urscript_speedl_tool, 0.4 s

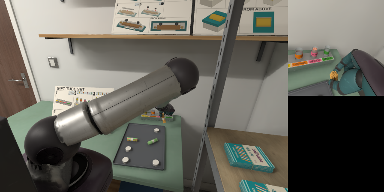R 126 490 820, -14 93 35, 73 -14 67, 5, tips 15 32 125, 16 62 126, 6 44 67, -10 41 59, -22 40 54. Base. Camera 612, 0 40 92, 100 -1 0

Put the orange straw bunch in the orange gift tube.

speedl(in_tool([0.175, 0.090, 0.031, 0.20, 0.40, -0.04]), a=5)
rq_move(255)
set_thumb([0.000, 0.000, 0.000])
set_index([0.000, 0.000, 0.000])
set_middle([0.000, 0.000, 0.000])
set_ring([0.000, 0.000, 0.000])
set_little([0.000, 0.000, 0.000])
set_base([0.000, 0.000, 0.000])
